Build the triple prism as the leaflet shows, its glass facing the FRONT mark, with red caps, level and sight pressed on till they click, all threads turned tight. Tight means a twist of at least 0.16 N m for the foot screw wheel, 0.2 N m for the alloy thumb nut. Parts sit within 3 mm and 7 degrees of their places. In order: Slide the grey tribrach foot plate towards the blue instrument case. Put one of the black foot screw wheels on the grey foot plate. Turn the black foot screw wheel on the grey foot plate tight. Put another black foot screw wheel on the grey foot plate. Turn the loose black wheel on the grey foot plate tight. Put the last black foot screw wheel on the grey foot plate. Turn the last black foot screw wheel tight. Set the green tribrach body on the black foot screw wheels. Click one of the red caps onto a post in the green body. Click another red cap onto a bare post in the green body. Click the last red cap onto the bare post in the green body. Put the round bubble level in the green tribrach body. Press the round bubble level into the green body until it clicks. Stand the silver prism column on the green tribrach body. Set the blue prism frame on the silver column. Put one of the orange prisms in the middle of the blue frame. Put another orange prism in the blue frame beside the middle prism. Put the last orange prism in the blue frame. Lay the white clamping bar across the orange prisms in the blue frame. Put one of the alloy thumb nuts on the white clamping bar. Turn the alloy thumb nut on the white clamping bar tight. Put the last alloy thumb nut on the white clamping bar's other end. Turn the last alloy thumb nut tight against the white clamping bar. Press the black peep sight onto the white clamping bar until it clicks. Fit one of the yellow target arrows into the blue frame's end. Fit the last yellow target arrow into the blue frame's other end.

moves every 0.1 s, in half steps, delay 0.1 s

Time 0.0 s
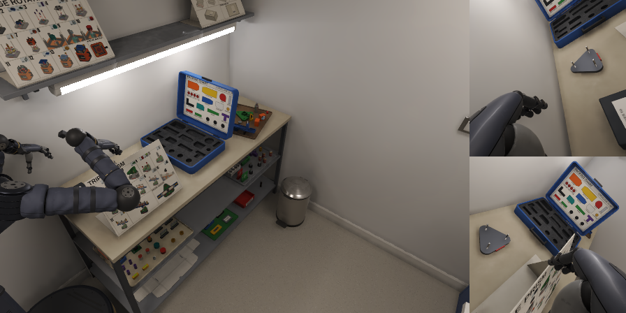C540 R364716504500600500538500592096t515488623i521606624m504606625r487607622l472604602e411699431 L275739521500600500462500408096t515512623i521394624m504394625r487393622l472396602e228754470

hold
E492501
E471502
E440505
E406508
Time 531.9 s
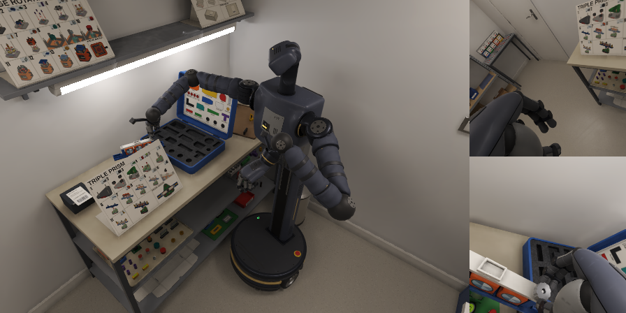C540 R393745589499600500478500598017t514531624i524564625m506562624r490542556l478542550e449676622 L521701448500600500594500533021t515471625i524435625m507435625r490459566l479461560e601698423

R500504500500534498500t500499500i500501500m500501500r500499500
R500504500500516498500t500498500i500502500m500502500r500499500
Rt500497500i500503500m500503500
Rt501497500i500504500m500504500
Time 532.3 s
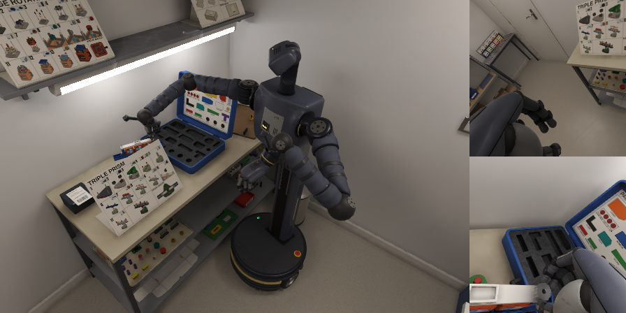C540 R393745589499600500502500600021t513529624i524566625m506564624r490542556l478542550e447677619 L521701449500600500594500533021t515471625i524435625m507435625r490459566l479461560e601698423

Rt501494500i500504500m500506500r500499502l500500502
Rm500506500r500499506l500499503
R500498500500494500500m500504501r500499505l501498506
R500498500500466500500l500499503e506490521
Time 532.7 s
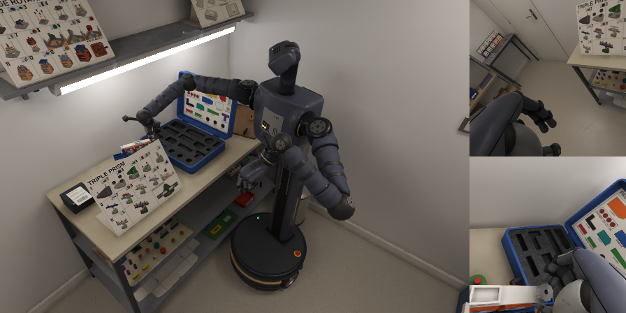C540 R393745589499600500501500600032t514523624i524570625m506570624r490541560l478541553e447677619 L521701448501600500594499533021t515471625i524435625m507435625r490459566l479461560e601698423

R500500500500434500500t501499501r500500502l501498503
R502500502500410500500r500500502l501499503
R502498502500394500500t501500500
R502498502500386500500r500500502l500500502
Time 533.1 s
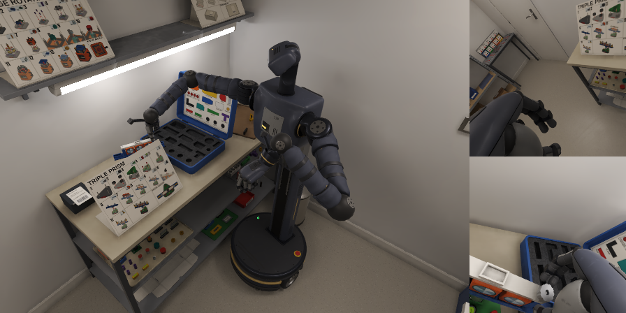C540 R393745589500600500451500587034t515522625i524570625m506571625r490541563l479539557e453675632 L521701448501600500594499533021t515471625i524435625m507435625r490459566l479461560e601698423

R502500500500386500500r500500502l500500502
R502500500500386500500r500500502
R502500500500388500500r500500502
R500498502498400500500
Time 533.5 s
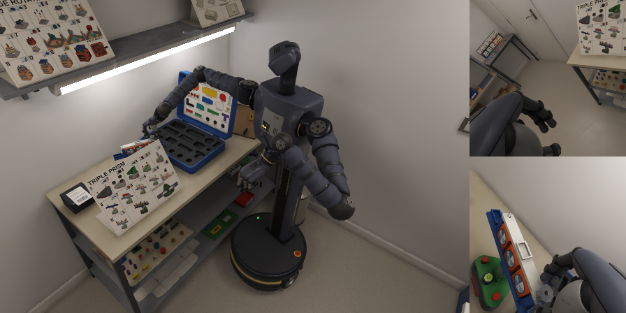C540 R393745589500600501402500521033t515523624i524570625m506571625r490541565l479539559e466676648 L521701449500600500594499533021t515471625i524435625m507435625r490459566l479461560e601698423

R500498502498412500500
R498498502498422500500
R498500502498430500500
R498500502498436500500
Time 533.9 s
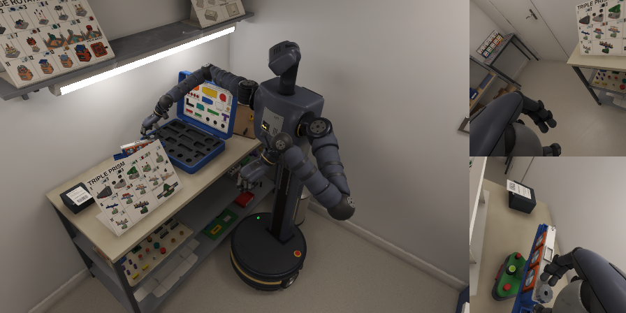C540 R394745589500600501409501459033t515523624i524570625m506571625r490540566l479539560e472677653 L521701449500600500594499533021t515471625i524435625m507435625r490459566l479461560e601698423

R498498502498438500500
R498498500500436500500
R498500500500434500500
R500500500500430500500
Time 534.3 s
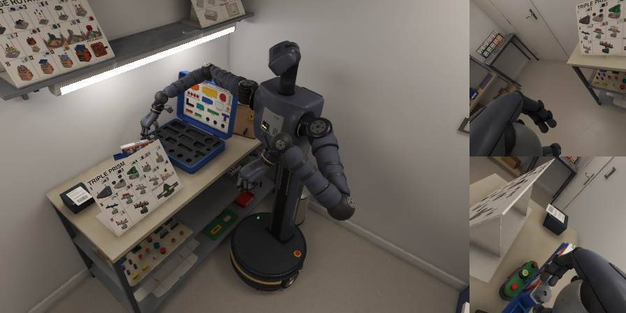C540 R393745589500600501438501422033t515523624i524570625m506571625r490540566l479539560e470676651 L521701449500600500594500533021t515471625i524435625m507435625r490459566l479461560e601698423

R500500500500424500500t500501500m500498500
R500500500500412500500t500509500i499491500m500495500e448494447 Le498500500
R498498500500400500500
R496494498498400500500t500504500i500496500m500495500
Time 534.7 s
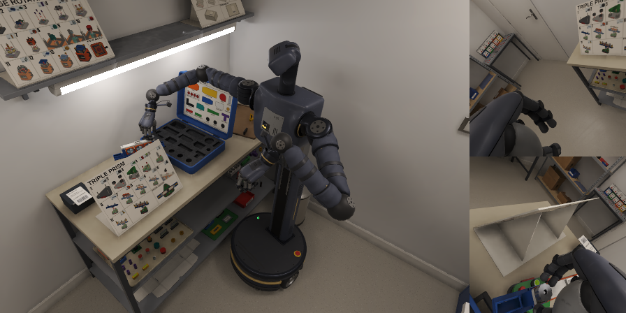C540 R393745590500600501493501400026t515527624i524566625m506568625r490540566l479539560e460676641 L521701449500600500594499533021t515471625i524435625m507435625r490459566l479461560e601698423

R500502498500410498500t500498500i500501500m500495500
R500500498500440500500t500502500i500498500m500499500
Rt501509498i499495499m500498499r500500498l500501498
R502502504502518500500t501517495i499491497m500496497r500500497l501500497
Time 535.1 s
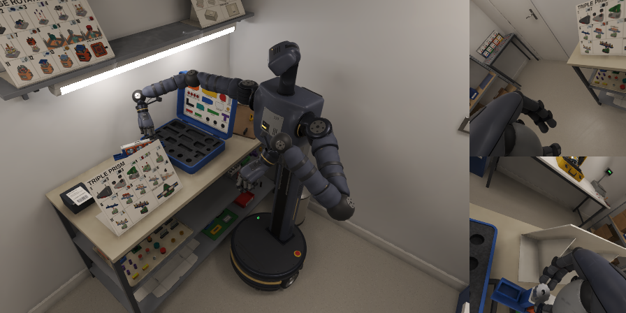C540 R393745589499600499545500411022t515527625i524565626m506564625r490540566l479539560e452677628 L521701448501600500594499533021t515471625i524435625m507435625r490459566l479461560e601698423

R502502504502556500500t501512496i499493498m500497498l501500497
R502500502500584500500t501508498m500498499r500500497l501500497
R502500500500598500500t503509498r500500497
R502500500500598500500t503512497i498491498m500496499l500500498
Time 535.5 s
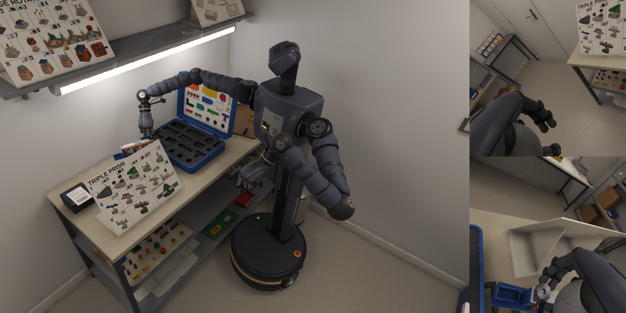C540 R393745590500600501511501401019t514530624i524564625m506563624r490540563l479539556e458677638 L521701449500600500594499533021t515471625i524435625m507435625r490459566l479461560e601698423

R502500498500590502500t504514497r500500497l500500498
R502500498498580502500t504517495i498490497m500494498l500500498
R502498498498572502500t504518495i498490497r500500497l500501498
R502500498498566500500l500501498
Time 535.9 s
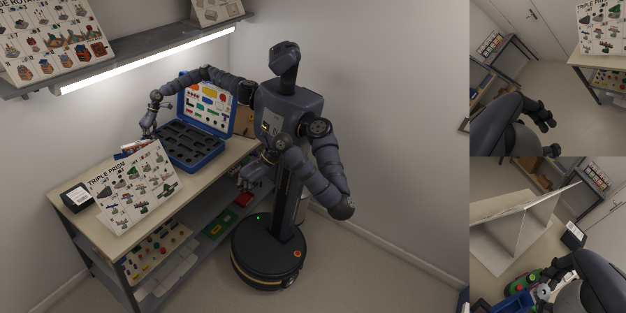C540 R393745589500600501442501419018t514530624i524564625m506562624r491540559l479539553e471677652 L521701448501600500594499533021t515471625i524435625m507435625r490459566l479461560e601698423

R500500498498564500500t505517495i498489497r499501498
R500500498500566500500l500501499
R500500498500568500500
R500500498500574500500i498490497r500501499l500501499
